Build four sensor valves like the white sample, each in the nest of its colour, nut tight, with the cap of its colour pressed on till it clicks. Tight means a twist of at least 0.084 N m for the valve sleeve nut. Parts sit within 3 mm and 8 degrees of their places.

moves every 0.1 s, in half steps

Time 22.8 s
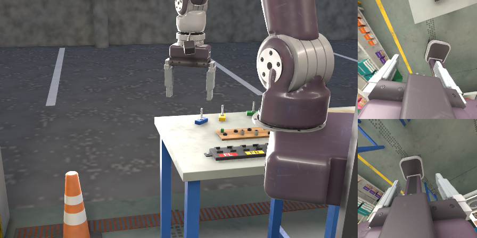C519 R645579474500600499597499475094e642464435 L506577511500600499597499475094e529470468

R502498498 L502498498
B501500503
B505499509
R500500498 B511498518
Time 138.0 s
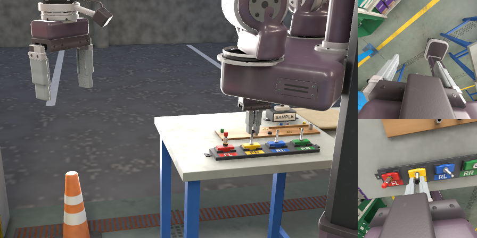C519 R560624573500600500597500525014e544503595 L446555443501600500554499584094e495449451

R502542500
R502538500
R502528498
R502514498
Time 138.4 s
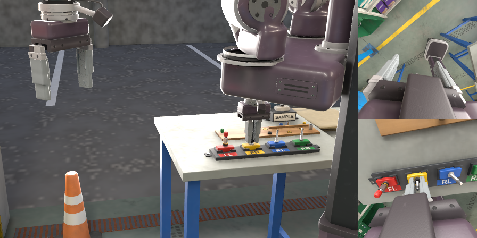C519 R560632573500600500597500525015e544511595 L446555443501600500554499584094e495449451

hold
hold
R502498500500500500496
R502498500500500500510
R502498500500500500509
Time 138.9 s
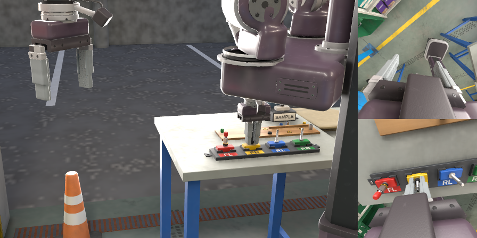C519 R560633573500600500597499525022e544511595 L446555443501600500554499584094e495449451

hold
hold
R502500498
hold
hold
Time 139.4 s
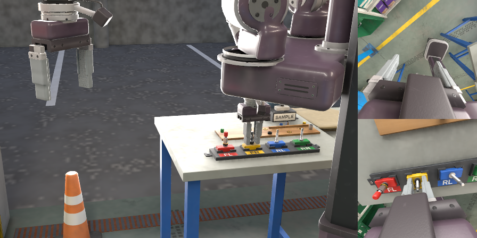C519 R560633573501600500597499525024e544512595 L446555443501600500554499584094e495449451

hold
R502482500
R502464502
R508436506
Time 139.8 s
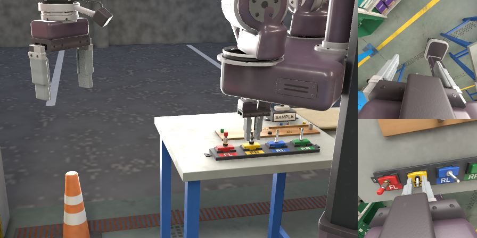C519 R561628573500600500597499525024e544508595 L446555443501600500554499584094e495449451

R520422513
R547450541
R574492570498502500500
R588514586
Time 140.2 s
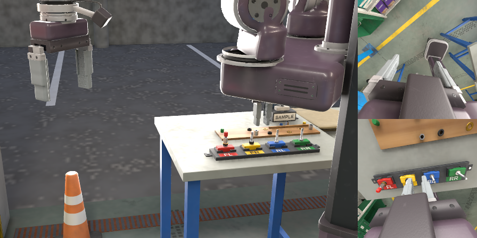C519 R571620583499600499597501524024e561496603 L446556442501600500554499584094e495449451

R590522586500502500500
R588522586502502498500
R588522584502504498500
R584520582
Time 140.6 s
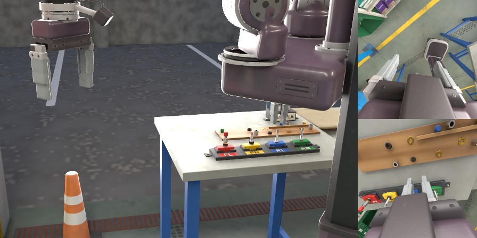C519 R589625601499600500597501522024e588498609 L446555443501600500554499584094e495449451

R580520576
R566520562500502498500
R551520549
R529518529
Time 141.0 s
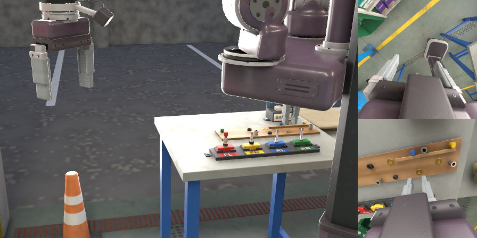C519 R602630613499600499598501522024e600502610 L446555443501600500554499584094e495449451

R512518514
R504510504
hold
hold
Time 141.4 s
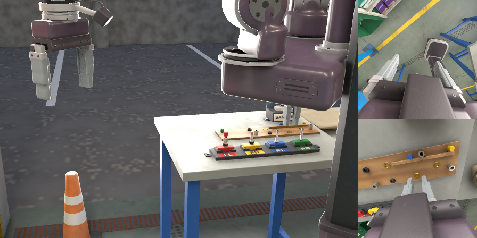C519 R603632614500600499598501522024e601505610 L446555443501600500554500584094e495449451

hold
R500516500
R498534500500498500500
R498536498
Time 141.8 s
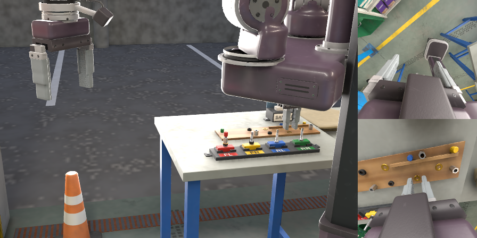C519 R602636614500600499597501522024e601508611 L446555443501600500554499584094e495449451

R498528500
R500514500
R500504498
hold
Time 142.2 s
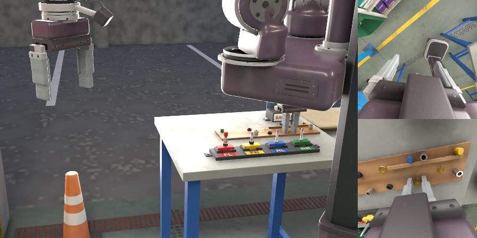C519 R602639614500600500597500522024e601512611 L446555443501600500554499584094e495449451

hold
R500500498500500500476
hold
hold
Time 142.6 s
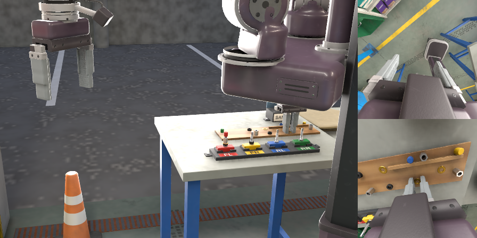C519 R602639614500600500597500523018e601512611 L446555443501600500554500584094e495449451

hold
hold
hold
R500482498
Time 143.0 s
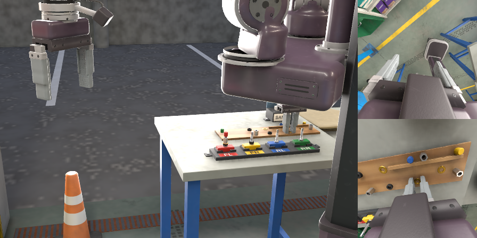C519 R602639614500600499597500523018e601512611 L446555443501600500554500584094e495449451

R496464492
R473450471
R447444443
R424448424500498500500
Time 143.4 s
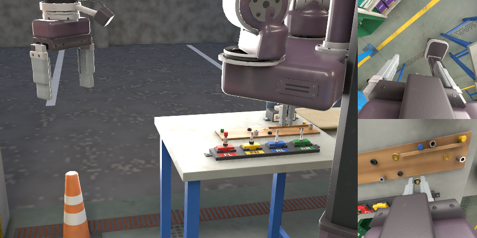C519 R595628607500600500597500523018e596502610 L446555443501600500554500584094e495449451

R412456414
R408462410
R410464408
R412464410500498502500e375480471 Le500502500
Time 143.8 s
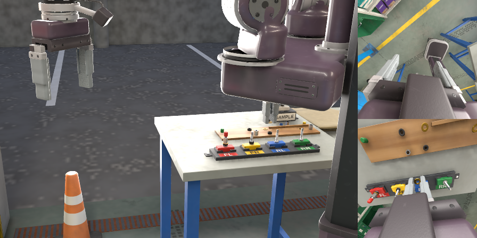C519 R575620588501600500597499523018e574496606 L446555443501600500554500584094e495449451

R416464414
R426470426
R442480439
R465498463498498504500
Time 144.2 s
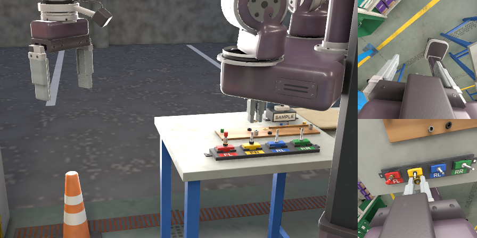C519 R561615575501600501597498524018e549492595 L446556442501600500554500584094e495449451

R488512482
R500512496
hold
hold
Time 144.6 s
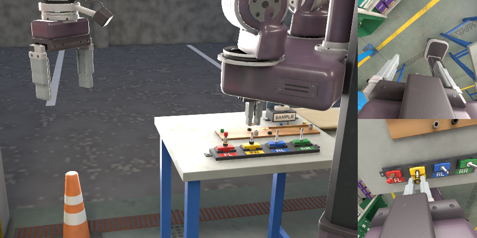C519 R560617574500600500597500525018e546494594 L446555443501600500554500584094e495449451

hold
hold
hold
R502514498
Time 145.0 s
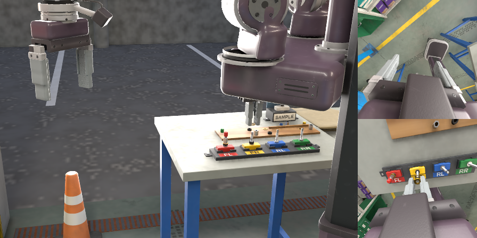C519 R560617574500600500597500525018e546494594 L446555442501600500554499584094e495449451

R502526496
R502526498
R502522500
R502520500
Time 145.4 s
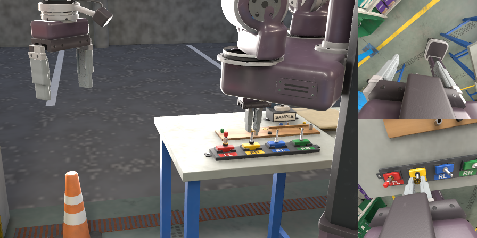C519 R560623573500600500597500525018e545500594 L446555443501600500554499584094e495449451

R502522498
R502526498
R502528500
R502530500
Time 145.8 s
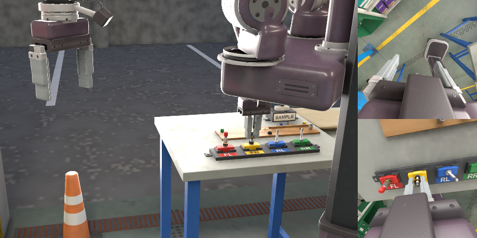C519 R560629573500600500597500525018e544506595 L446555443501600500554499584094e495449451

R502524500
R502514500
hold
hold
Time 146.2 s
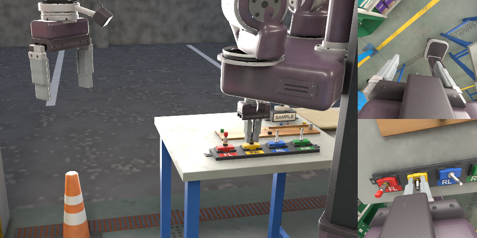C519 R560631573500600500597500525018e545510595 L446555443501600500554499584094e495449451

hold
hold
R502498500498500500510
R502498498498500500506
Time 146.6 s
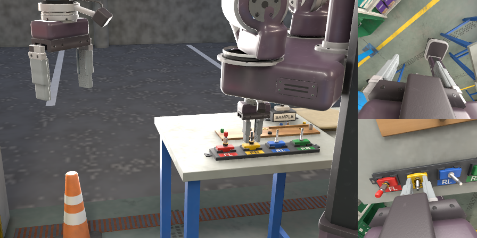C519 R560631573500600499597500525028e545510595 L446555443501600500554499584094e495449451

hold
hold
hold
hold
hold
